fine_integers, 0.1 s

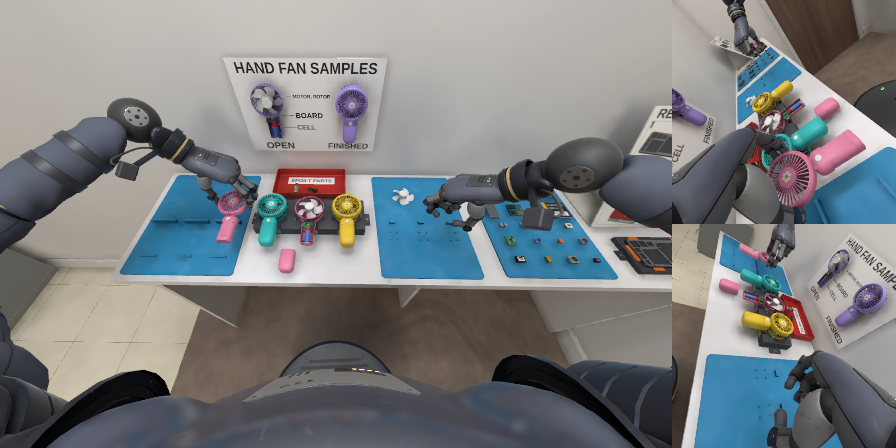R 400 -250 124, 0 0 -100, 61 79 0, 15, tips 17 26 107, 17 68 108, 7 43 74, -10 40 66, -21 39 60. L 491 235 107, 0 0 -100, 5 100 0, 67, tips 14 -5 125, 24 -87 125, 7 -87 125, -10 -43 56, -22 -42 51. Base. Head -2 55. Camera 122 -2 523, 57 -2 -82, -4 -100 0
40043,-25005,12425,-10171,-29710,60,1490,1704,2581,10655,1736,6815,10817,651,4328,7389,-970,4008,6562,-2136,3913,5966,49147,23489,10746,-779,-31373,68,6668,1415,-535,12464,2383,-8701,12544,676,-8706,12501,-996,-4302,5582,-2191,-4182,5070,0,0,0,-351,9595

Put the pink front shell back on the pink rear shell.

40065,-25017,12410,-10168,-29706,52,1514,1720,2518,10680,1738,6820,10813,649,4356,7365,-972,4010,6563,-2123,3939,5967,49601,18392,10782,-662,-31390,-28,5192,1493,-2147,12441,2313,-7800,12542,566,-8084,12410,-1008,-4326,5572,-2121,-4098,5137,4,0,2,-333,9579
